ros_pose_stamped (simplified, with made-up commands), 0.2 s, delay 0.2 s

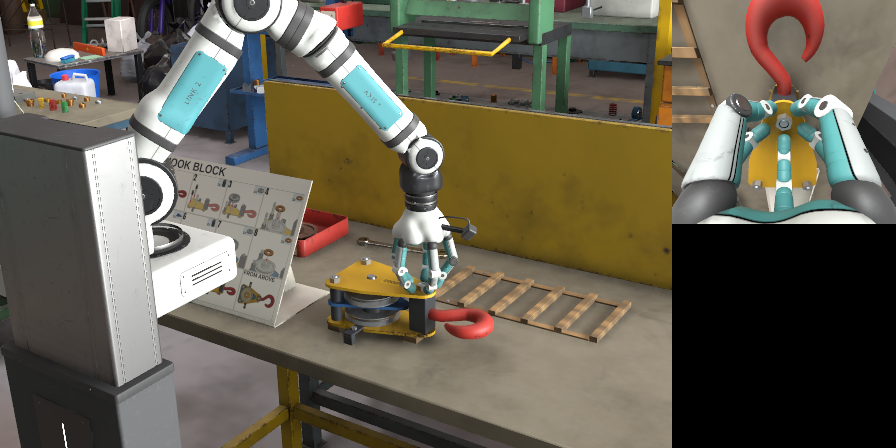R 434 -320 118, 0 0 -100, -61 80 0, 37, tips 0 -27 147, 25 -8 146, 15 21 146, -15 21 146, -25 -8 146. Base. Camera -907 -1144 833, 74 57 -35, 59 -80 -4
pose: {position: {x: 0.4335, y: -0.3203, z: 0.1178}, orientation: {x: -0.320, y: 0.948, z: -0.001, w: 0.001}}
gripper: {position: 0.0365}
thumb: {thumb_x: 0.0000, thumb_y: -0.0269, thumb_z: 0.1469}
index: {index_x: 0.0250, index_y: -0.0082, index_z: 0.1463}
middle: {middle_x: 0.0152, middle_y: 0.0206, middle_z: 0.1462}
ring: {ring_x: -0.0153, ring_y: 0.0213, ring_z: 0.1465}
little: {little_x: -0.0254, little_y: -0.0078, little_z: 0.1463}
base: {forward: 0.0000, left: 0.0000, turn_left: 0.000}

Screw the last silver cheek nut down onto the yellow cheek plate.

pose: {position: {x: 0.4327, y: -0.3197, z: 0.1166}, orientation: {x: -0.313, y: 0.950, z: 0.000, w: 0.000}}
gripper: {position: 0.0313}
thumb: {thumb_x: 0.0000, thumb_y: -0.0219, thumb_z: 0.1459}
index: {index_x: 0.0215, index_y: -0.0067, index_z: 0.1463}
middle: {middle_x: 0.0132, middle_y: 0.0181, middle_z: 0.1462}
ring: {ring_x: -0.0133, ring_y: 0.0178, ring_z: 0.1465}
little: {little_x: -0.0219, little_y: -0.0073, little_z: 0.1463}
base: {forward: 0.0000, left: 0.0001, turn_left: 0.000}
